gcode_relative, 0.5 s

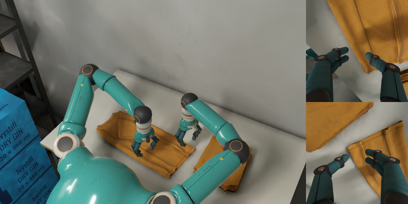R 508 -58 94, -3 -2 -100, -91 42 2, 40, tips 0 -29 145, 12 28 147, -12 28 147. L 355 69 90, 1 3 -100, 89 -46 0, 40, tips 0 29 146, 12 -28 147, -12 -28 146. Camera -362 -589 1327, 55 46 -70, 60 -80 -5

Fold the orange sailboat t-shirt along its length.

T1 G91 G1 X10.1 Y-0.1 Z-3.7 A-1.6 B0.7 C-18.3 S40.1
T2 G91 G1 X-1.9 Y-36.6 Z-2.0 A1.3 B-0.1 C-19.4 S40.1
